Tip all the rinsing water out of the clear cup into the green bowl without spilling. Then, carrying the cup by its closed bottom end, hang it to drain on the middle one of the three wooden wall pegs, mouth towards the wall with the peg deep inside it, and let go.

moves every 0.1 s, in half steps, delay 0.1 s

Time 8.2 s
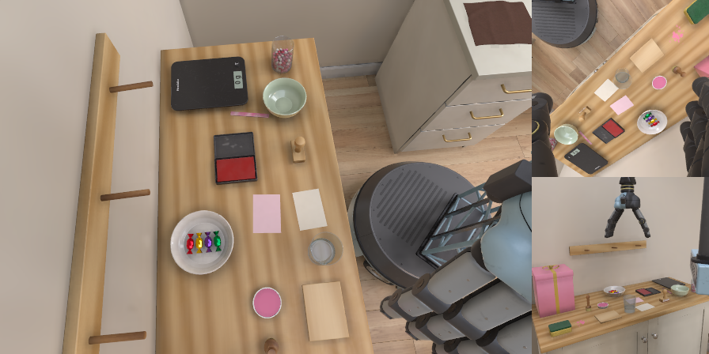C571 R551581255500600500437499422153t500408676i530590678m500590678r470590678e631450313

hold
R500504502500496500500t500503500i500497500m500497500r500497500
R499512504502490500500t500507500i500493500m500493500r500493500
R496528507502482500500t500510500i500490500m500490500r500490500
R493546512500470500500t500510499i500490499m500490499r500490499
R490562517500460500500t500509499i500490499m500490499r500490499
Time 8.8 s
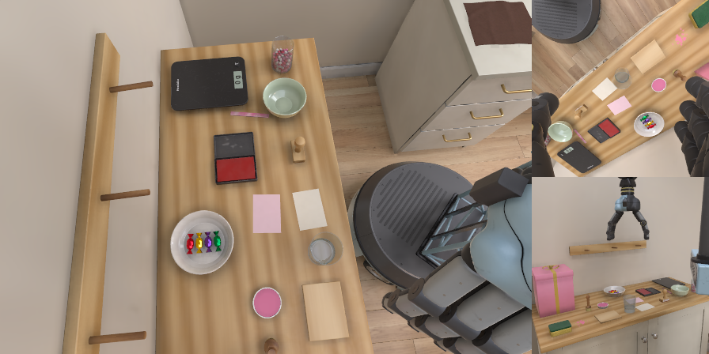C571 R550587256500600500448500415138t500418676i530579678m500579678r470579678e627451312

R488572519500452500500t500507500i500490500m500490500r500490500
R488578519500448502500t500507500i500490500m500490500r500490500
R488580519499446502500t500507500i500489500m500490500r500490500
R489578521499446502500t500507500i500489500m500489500r500489500
R489578523499446502500t500508499i500495500m500495500r500495500
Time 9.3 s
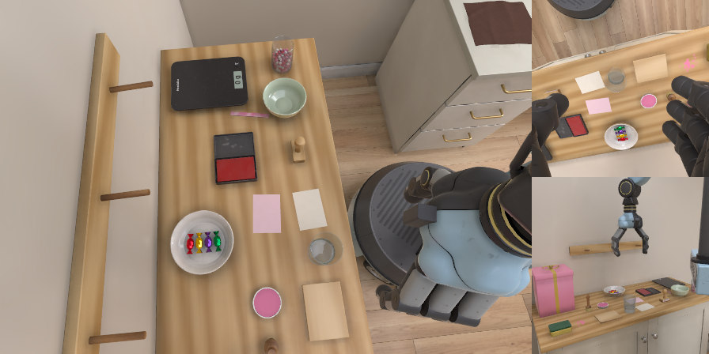C571 R547606261499600500491500400111t500429676i530563678m500563678r470563678e614457312

R489578521499448504500t500508499i500496500m500496500r500496500
R489582521499448506500t500508499
R489586523498450511500t500505501i500494500m500494500r500494500
R488590526496452515500t500499500i500499500m500499500r500499500
R488594528490452519500t500501500
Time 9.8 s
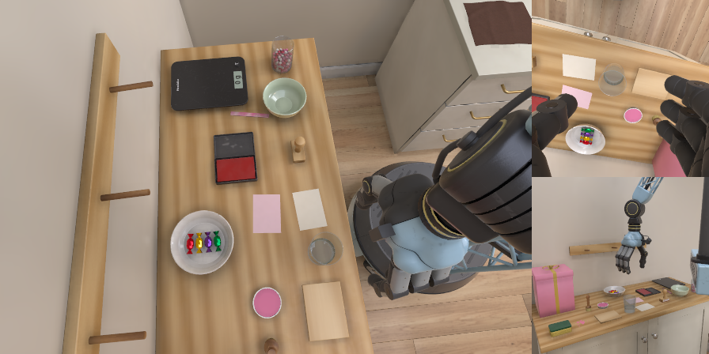C571 R543628267493600497536500407097t500437676i530557678m500557678r470557678e599465313

R489596530489452521500t500502500
R487598530485454524500
R488598528483454523500
R490590527482458521500
R489580530483462516500e438560482
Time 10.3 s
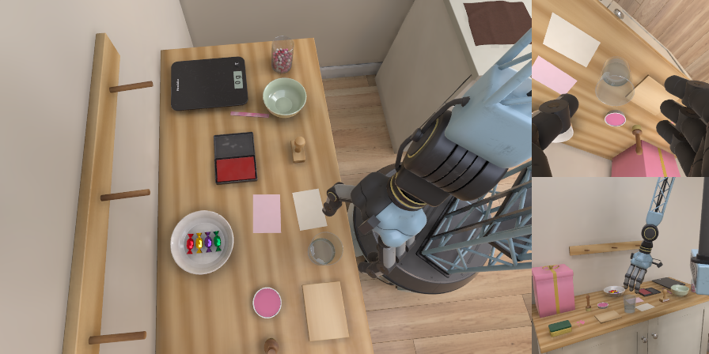C571 R540653274480596479571499429097t500438676i530558678m500558678r470559678e583477309

R491562521487470513500e444554497
R494542516490480509500e458540506
R496522509495490505500e478522501
Re492510500
hold
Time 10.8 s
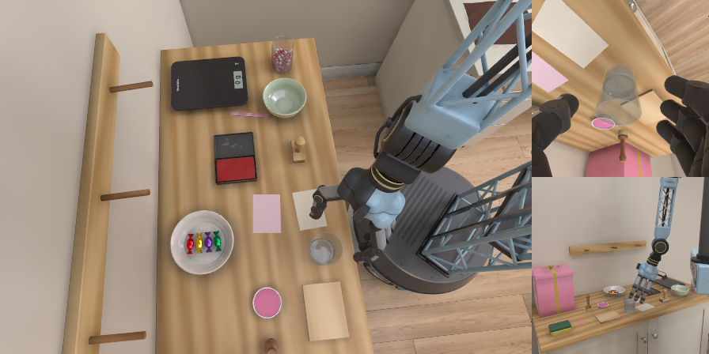C571 R538663276478592469582500442097t500439676i530558678m500559678r470559678e574486309

hold
hold
R500500500498500500500i500499500m500499500r500499500
R500506498495500503500t500504500i500496500m500496500r500496500
R497514495491500506500t500505500i500495500m500495500r500495500
R493526489484500512500i500495500m500495500r500495500
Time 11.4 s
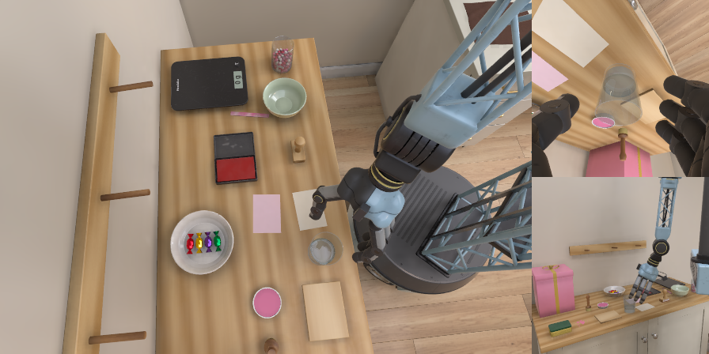C571 R538664276476591466582500442092t500441676i530555678m500556678r470556678e573487308

R490536484476500518500t500503500i500495500m500495500r500495500
R487546482470500522500t500502500i500495500m500495500r500495500
R485552481467500525500t500503500i500495500m500495500r500495500
R485552481467502525500t500504500i500495500m500495500r500495500
R486546483470502522500t500505500i500495500m500495500r500495500
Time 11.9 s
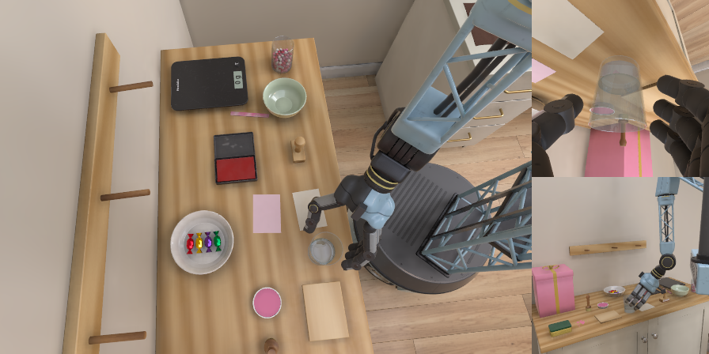C571 R534675271461574446581500442080t500445676i530548678m500548678r470548678e558508307

R490534486479500515500t500505500i500495500m500495500r500495500
R494522491486500512500t500505500i500495500m500495500r500495500
R497510497491500506500t500505500i500495500m500495500r500495500
Rt500505500i500495500m500495500r500495500
Rt500505500i500495500m500495500r500495500
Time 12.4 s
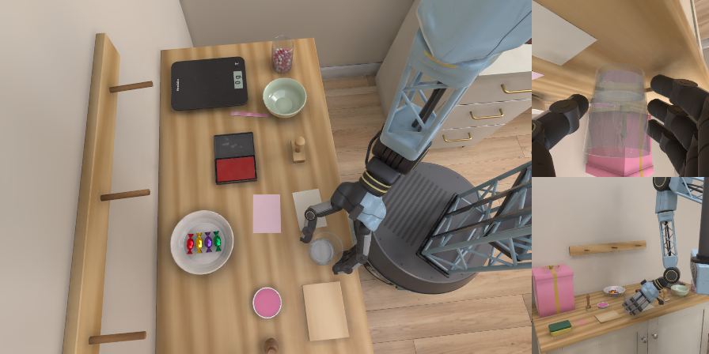C571 R533680268455564438581500442067t500452676i530541678m500541678r470541678e552521310

Rt500505500i500495500m500495500r500495500
Rt500501500i500495500m500499500r500495500
Ri500495500r500495500
Ri500495500r500499500
Ri500495500
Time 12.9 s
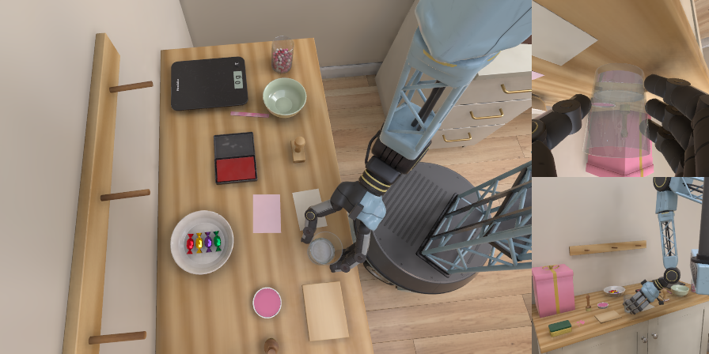C571 R533680268455564438581500442064t500453676i530534678m500540678r470536678e552521310

Ri500495500r500501500
Rt500504500i500499500m500498500r500498500
Rt500508499i500498499m500496499r500496499
Rt500512498i500496499m500495499r500494499
hold
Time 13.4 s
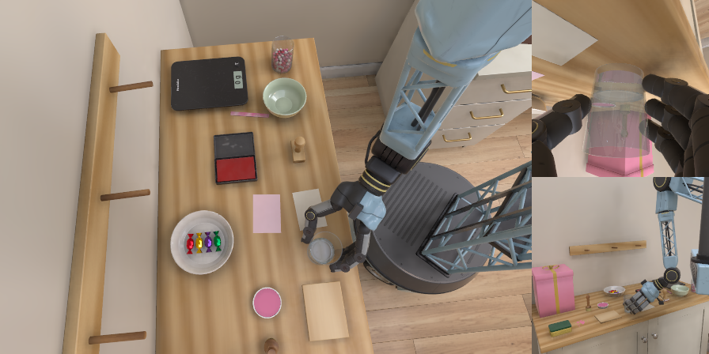C571 R533680268455564438581500442061t500455676i530533678m500539678r470536678e552521310

Ri500494499m500494499r500494499
hold
R502494500e501494496
R502480500e501482496
R500464500e500466498
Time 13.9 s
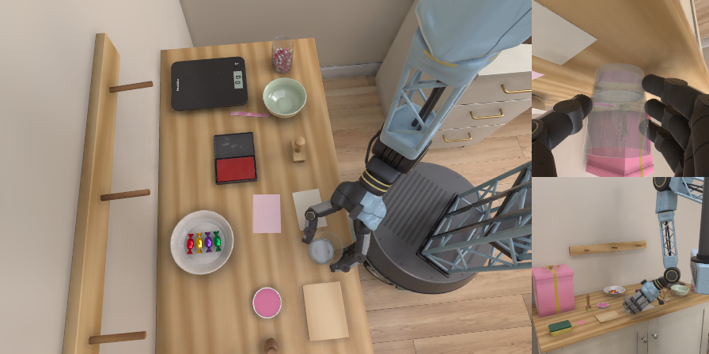C571 R533679268455564437581500442061t500455676i530532678m500539678r470536678e552519310

R500452500e500452500
R500444502e504444501
R500444500e506444501
R500452500e502454500
R500456500e500456500
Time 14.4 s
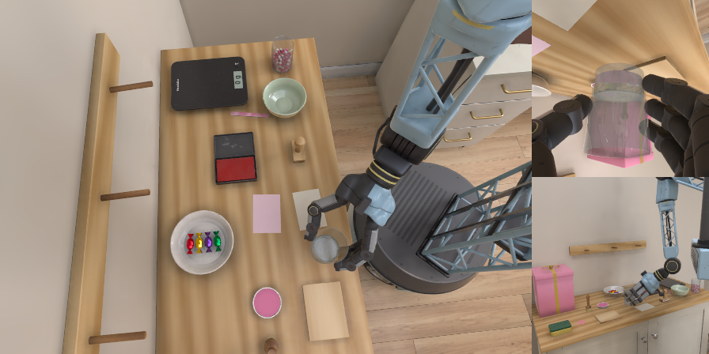C571 R533665268455564438581500442061t500455676i530532678m500539678r470536678e552506310

R500456502e500458500
R500456502e500456500
R502456500e500456500
R500458500e500458500
R500458500e500458500
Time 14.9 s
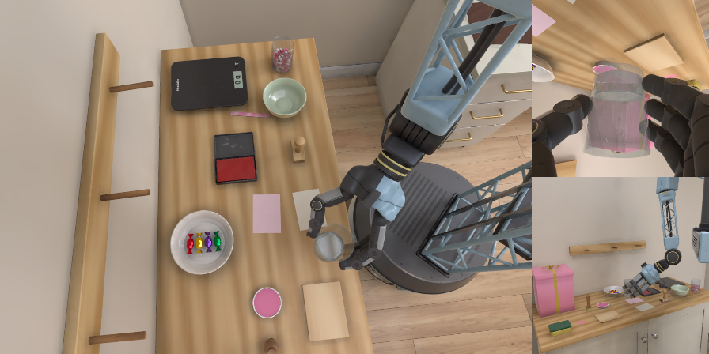C571 R533656268455564438581500442061t500455676i530532678m500539678r470536678e552497310

R500458500e498460500
R502464500e494466499
R500478502e494480499
hold
hold
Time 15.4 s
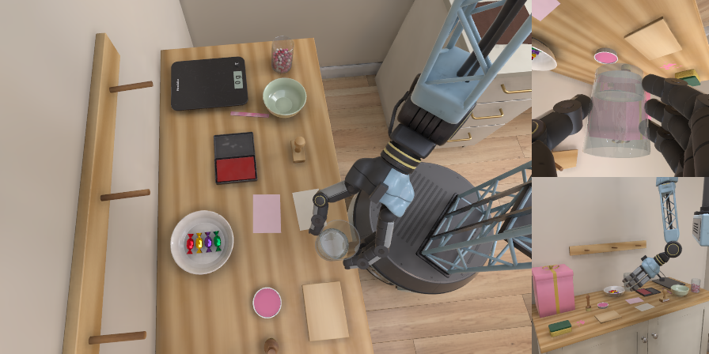C571 R533648269455564438581500442061t500455676i530532678m500539678r470536678e551488310

hold
hold
R502498500
R501498504500502500500
R501498514502506500500
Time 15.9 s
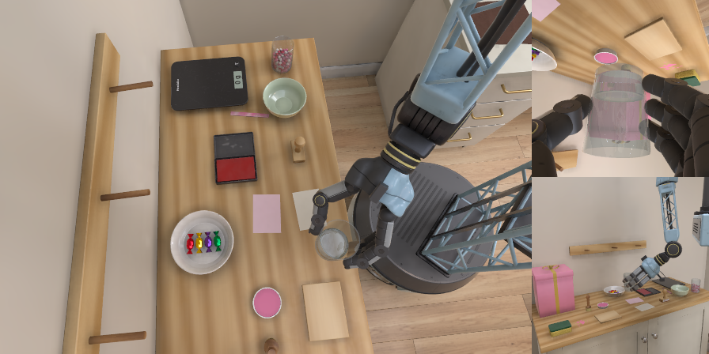C571 R533648269455564438581500441061t500455676i530532678m500539678r470536678e552488310

R500500533503512497500
R501500555507522494500
R500502574510530491500
R501504588512538489500
R501506597511542487500
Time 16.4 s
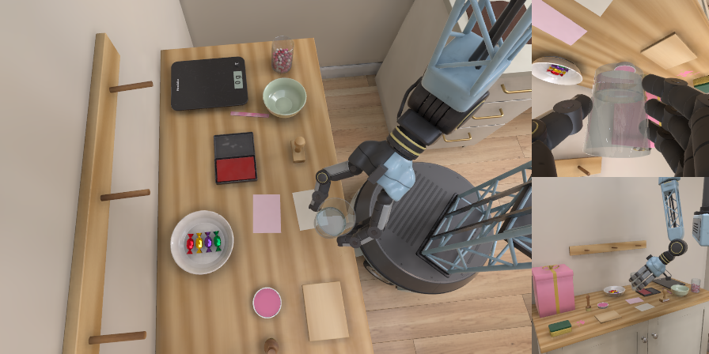C571 R532648284448570452567500426061t500455676i530532678m500539678r470535678e553485312

R500506603511546485500
R499508605511546485500
R497508606510546483500
R496508610510544481500
R496508620509544479500
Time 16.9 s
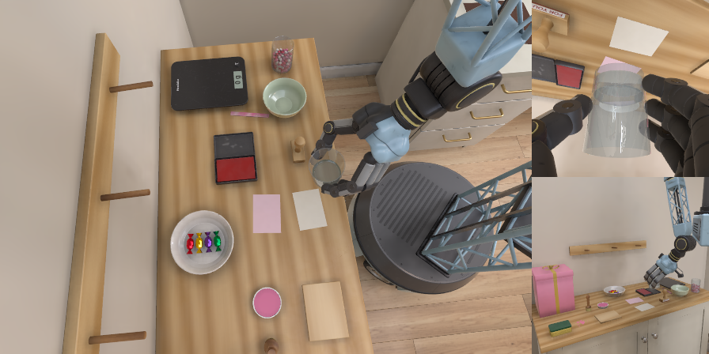C571 R532651311445581480534500406061t500455676i530532678m500539678r470535678e554481318

R496512629507544478500
R493512631504542474500
R492514628502540475500
R494516619502538473500
R494522604501534471500
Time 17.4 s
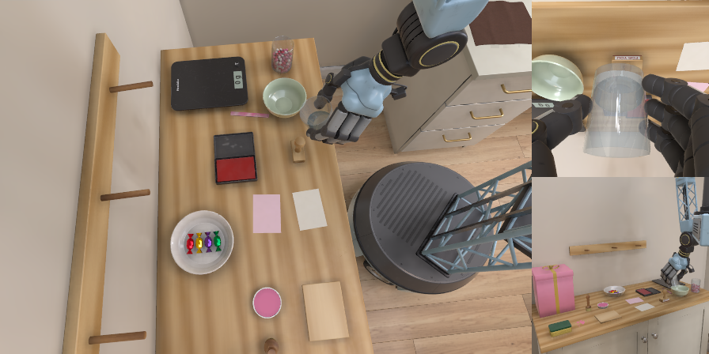C571 R530655344460592500498499400061t500455676i530532678m500539678r470535678e556477334

R493526588499530471500
R494528576497526472500
R495526563496522474500
R495522548497518480500
R497516532497512486500
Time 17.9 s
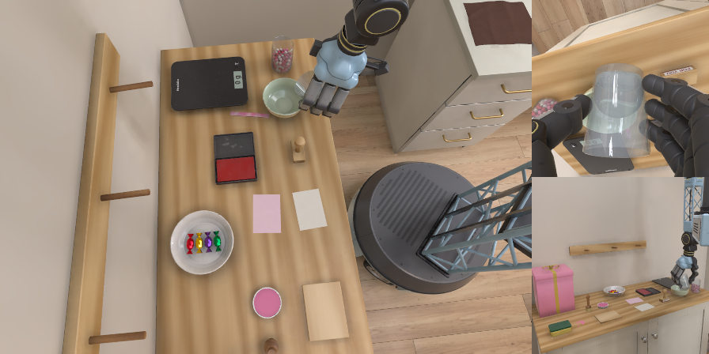C571 R529662363483598504476500403061t500455676i530532678m500539678r470535678e557480352

R498508517498506492500
hold
hold
hold
hold
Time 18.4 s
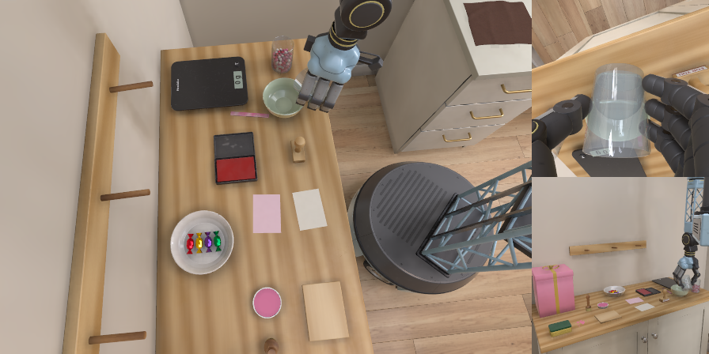C571 R529663365486599504473500404061t500455676i530532678m500539678r470535678e557481355

R500504500499500494500
R500508500497500488500
R498514500495500481500
R500518500492500475500
R502516500491500473500
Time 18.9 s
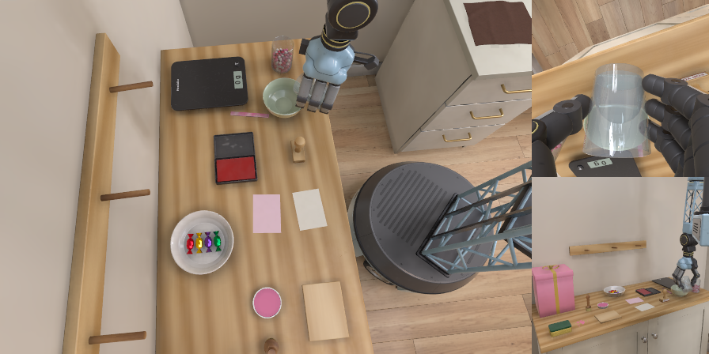C571 R529666364499600501473500404061t500455676i530532678m500539678r470535678e557485360

R502512501491500473500
R500506500492500475500e496528526
R496502499493500479500
R496500499495500481500
R496500501496500483500
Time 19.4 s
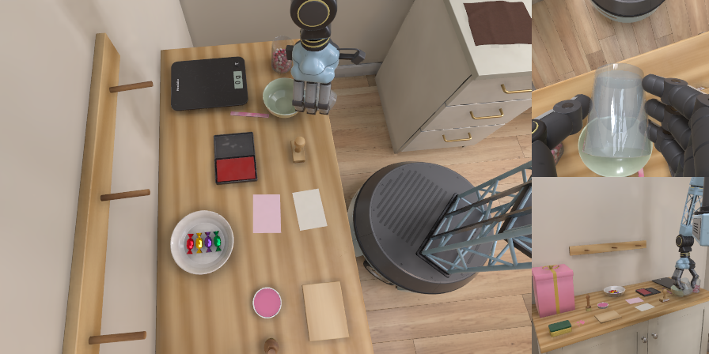C571 R530668364519598495473500404061t500455676i530532678m500539678r470535678e556491367

R497500503496500483500
R495500503494502483500
R495498503494502483500
R496498501496500483500
R494498499496500483500
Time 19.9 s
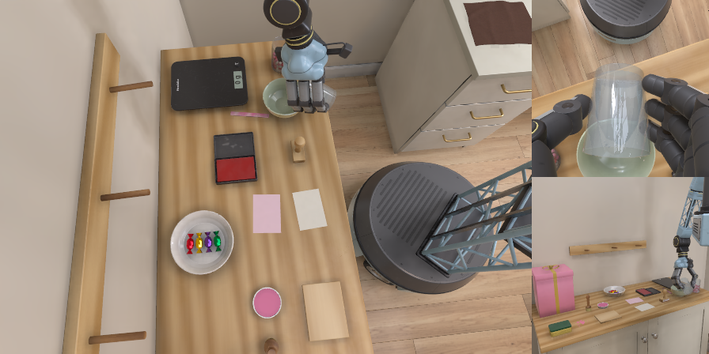C571 R529668365534594490473500404061t500455676i530532678m500539678r470535678e554498370

R494498499496500483500
R495500503496500483500
R495498503494500483500
R494498501494500483500
R492498502496500483500
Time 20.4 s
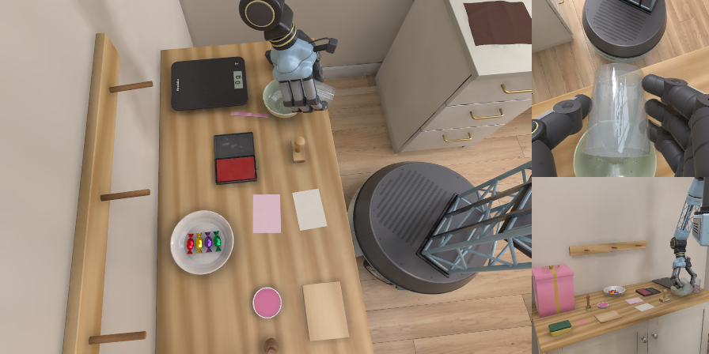C571 R528667365548587486473500404061t500455676i530532678m500539678r470535678e552507371

R494500501496500483500
R492498502496500483500
R493498504493500481500i500493498
R490496502492500477500
R488498503493500473500
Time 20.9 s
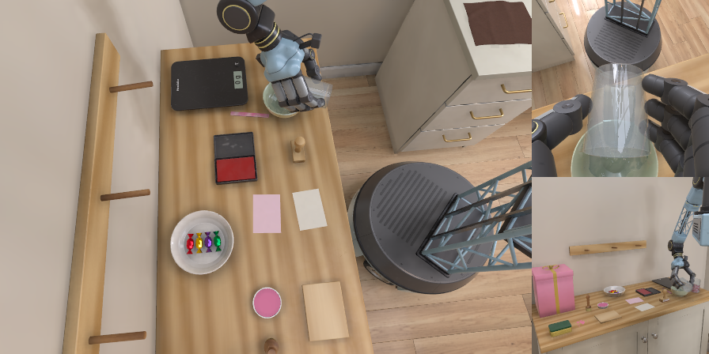C571 R526666366562577482473500404061t500455676i530532678m500539678r470535678e550519371

R484496504492500469500
R484496504492500469500
R486496503490500469500
R488496503491500473500
R492496502495500479500
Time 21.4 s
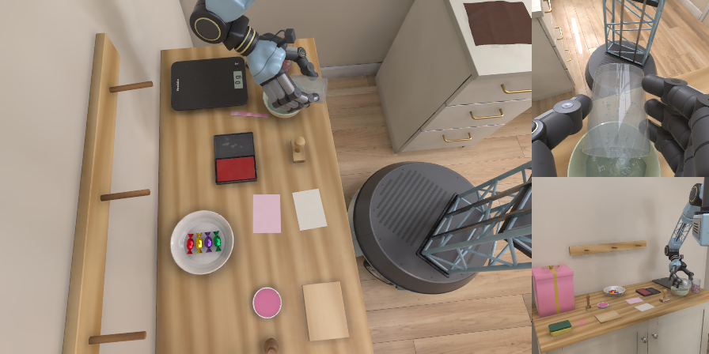C571 R523665366579557478473500404061t500455676i530532678m500539678r470535678e547542369

R495496503497500486500
R499498502498500492500
hold
hold
hold
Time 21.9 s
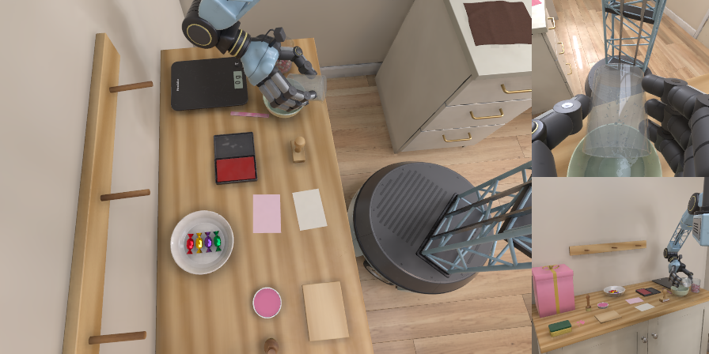C571 R522664367583551477473500404061t500455676i530532678m500539678r470535678e548549368

hold
R500500500
hold
hold
hold
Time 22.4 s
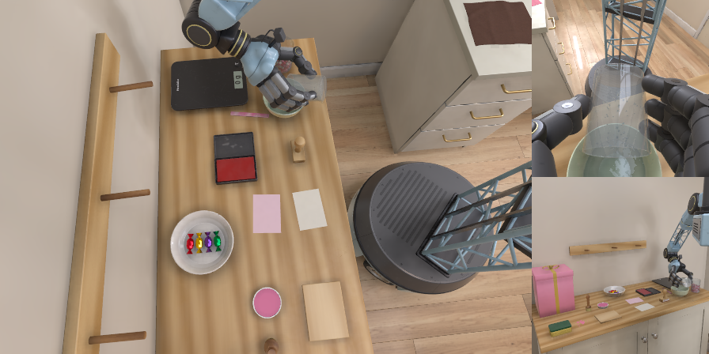C571 R522664367583551477473500404061t500455676i530532678m500539678r470535678e548549367

hold
hold
hold
R504498499500500502500
R506494499502500508500
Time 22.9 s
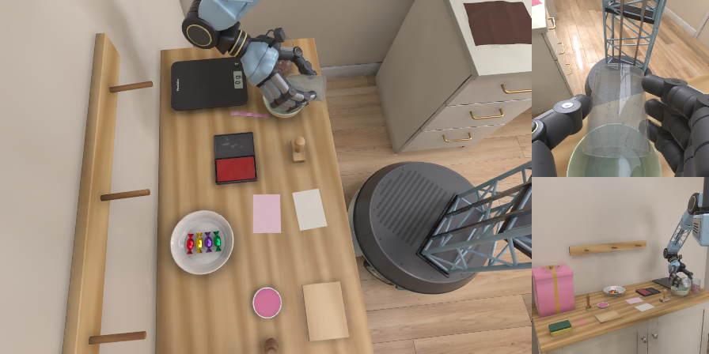C571 R522664367582552477473500404061t500455676i530532678m500539678r470535678e548549368

R508490498506500517500
R512484497508500525500
R517482496510500533500e512372526
R519480493509498537500e520364524
R516476482509498537500e519374510
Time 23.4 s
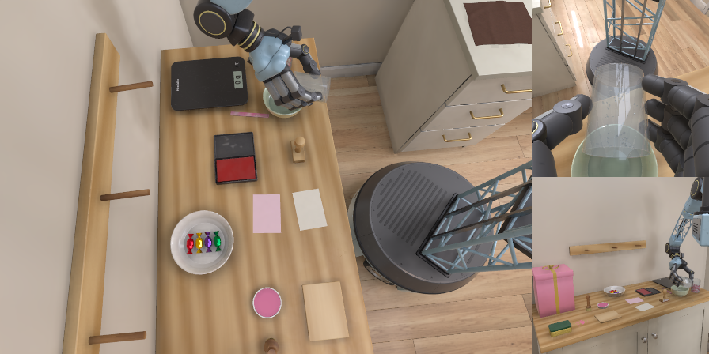C571 R525662366569570481473501404061t500455676i530532678m500539678r470535678e549523372

R513476462508496531500
R510476430506492525500
R507480404504488517500
R503484376502486510500
R501490362501484504500
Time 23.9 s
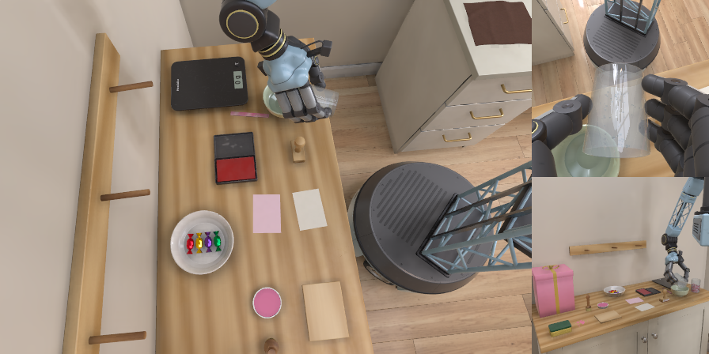C571 R527657346555583490481500402061t500455676i530532678m500539678r470535678e550501361

R499496352498482500500
R500498350498482500500
R502500349500482500500
R500500348500482500500
R499510352500482498500
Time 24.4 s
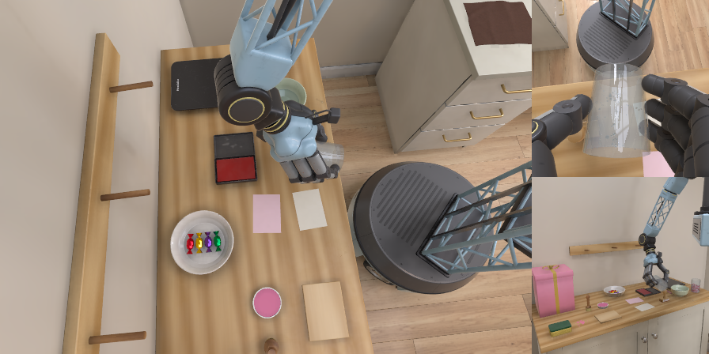C571 R527656308555583499497500400061t500455676i530532678m500539678r470535678e546502337

R500524358499484496500
R501544368499484496500
R501558376499486494500
R503568392499488494500e491592412
R501572411499490494500
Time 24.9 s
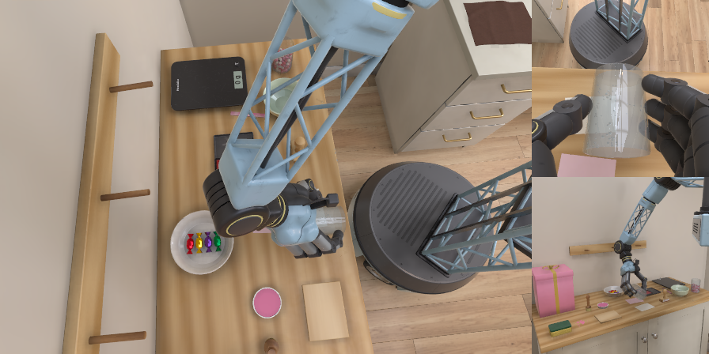C571 R528668275559580506511500401061t500455676i530532678m500539678r470535678e542519312

R500568440499492496500
R502560465
R501544485500498500500
R501528496
R500516500
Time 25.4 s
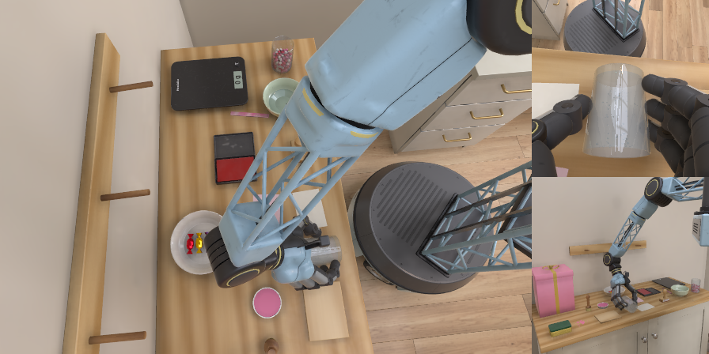C571 R528681266561579509515500401061t500455676i530532678m500539678r470535678e543536303

R499508502
hold
hold
R500500502500500502500
hold
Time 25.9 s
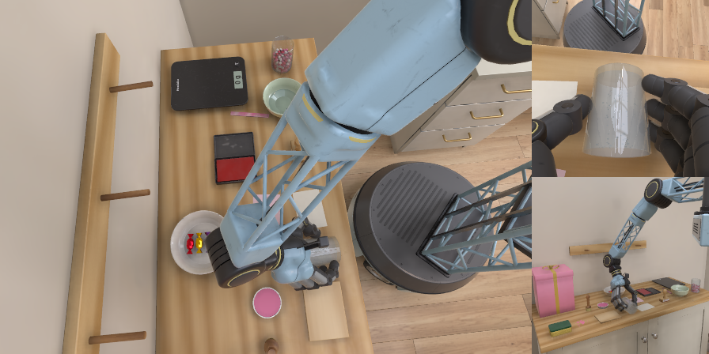C571 R528682266560579509515500401061t500455676i530532678m500539678r470535678e543536303

hold
Rt500507499i500495498m500496499r500496499
Rt500502500i500498500m500499500r500499500
Rt500499500i500501500m500501500r500501500
hold
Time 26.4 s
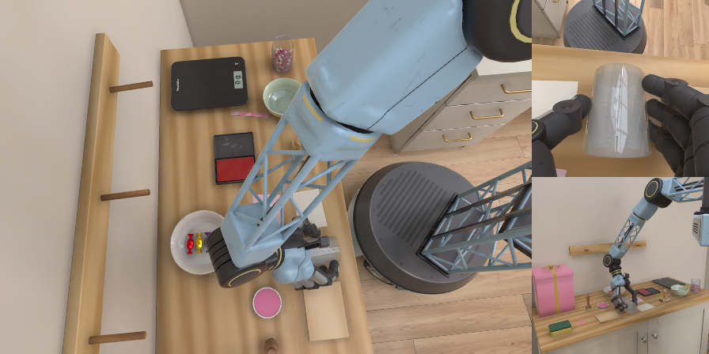C571 R528682266560579509515500401063t500454676i530533678m500540678r470536678e543536303

R502498500t500499500i500501500m500501500r500501500
R502498500500500502500t500499500i500501500m500501500r500501500
R502498500499500506500t500497500i500503500m500503500r500503500
R502498501499500513500t500493500i500509500m500507500r500509500
R507496502497500523500t500490500i500515500m500510500r500513500
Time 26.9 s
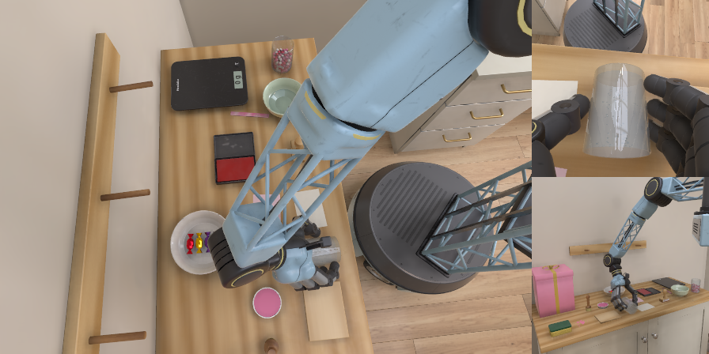C571 R528682266557582509515500401070t500451676i530537678m500543678r470540678e543533303

R509494502495500532500t500493500i500515500r500511500
R511492502493500539500t500497500m500505500r500507500
R511492503493500541500
R511492503493500541500t500502500
R511494502493500541500
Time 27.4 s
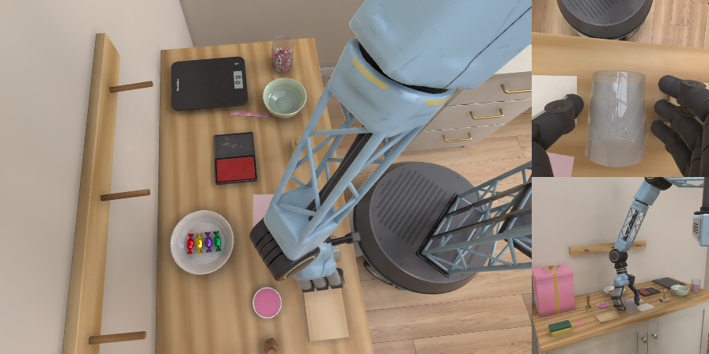C571 R530681266528596504514500401083t500445676i530551678m500551678r470551678e546511301

R513496501494500543500
R511496503496498542500
R511496502495498538500
R510498500495500532500
R509500502495500532500
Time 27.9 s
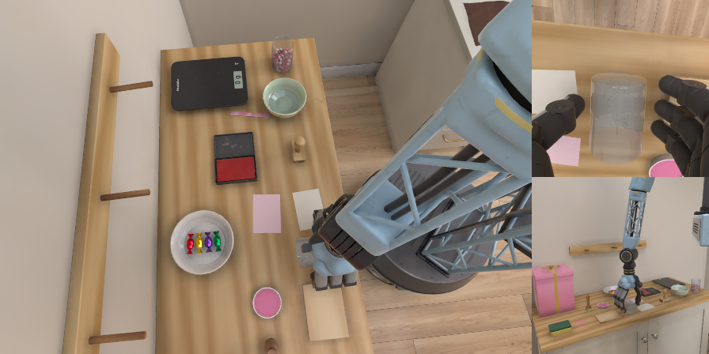C571 R532680266495600499515500401082t500446676i530552678m500551678r470551678e556498279

R509500502495500532500e564502375
R510498500496500534500e564514384
R511500502497500538500e564526390
R510502506497500540500e569544386
R512504505496500542500e573560385
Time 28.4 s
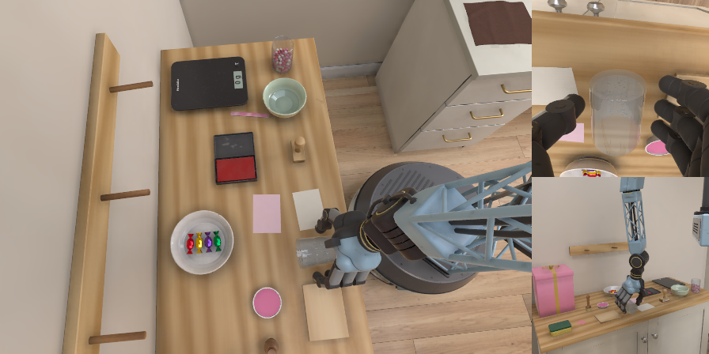C571 R533680267466594494514499401082t500446676i530552678m500551678r470551678e571502252

R511504502496500544500e576574389
R511504503496500544500
R511504502496500544500
R511506503496500544500
R511508502496500544500t500501500i500499500m500499500r500499500
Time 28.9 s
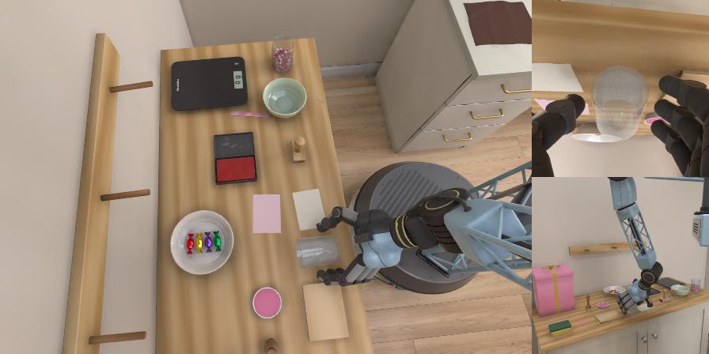C571 R535680267435575490515500401082t500446676i530552678m500551678r470551678e588521230

R511508503496500542500t500505500i500495500m500495500r500496500
R511508503495500540500r500495500
R509508502495500532500t500505500i500495500m500496500r500495500e507574494
R506508501497500523500i500499500m500499500r500499500e484550512
R503506503499500513500t500501500i500499500r500499500e486530512
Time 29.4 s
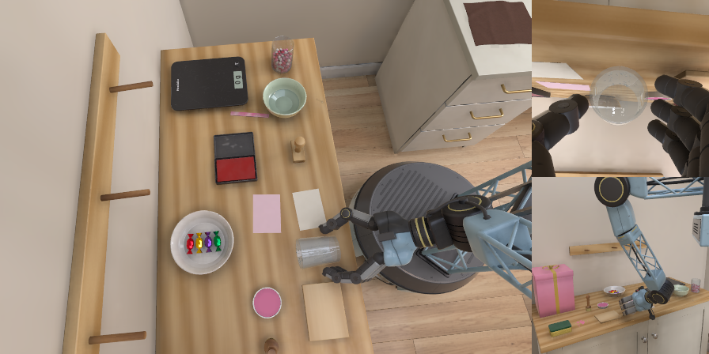C571 R537680267416552488515500401073t500451676i530547678m500547678r470547678e594541224

Rt500502500i500499500m500499500r500499500
Rt500505500i500497500m500497500r500497500
Rt500501500i500499500m500499500r500499500
hold
hold
